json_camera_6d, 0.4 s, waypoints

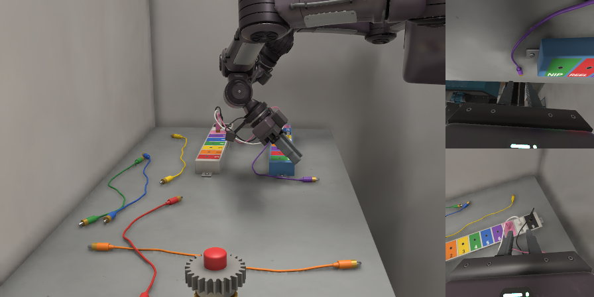R 48 -166 1591, -56 70 44, 36 -27 89, 27. L 178 19 1260, 68 73 3, 25 -27 93, 27. Base. Camera 437, -1 -96 -28
{"right": {"position": [0.048, -0.166, 1.591], "rotation": [-0.743, -0.661, 0.104, 0.364, -0.269, 0.892], "gripper": 0.027}, "left": {"position": [0.178, 0.019, 1.260], "rotation": [-0.689, 0.624, 0.370, 0.250, -0.274, 0.929], "gripper": 0.027}, "base": [0.000, 0.000, 0.000]}

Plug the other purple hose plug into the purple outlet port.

{"right": {"position": [0.048, -0.166, 1.590], "rotation": [-0.744, -0.660, 0.104, 0.364, -0.270, 0.891], "gripper": 0.027}, "left": {"position": [0.210, 0.069, 1.265], "rotation": [-0.703, 0.647, 0.294, 0.136, -0.283, 0.949], "gripper": 0.027}, "base": [0.000, 0.000, 0.000]}
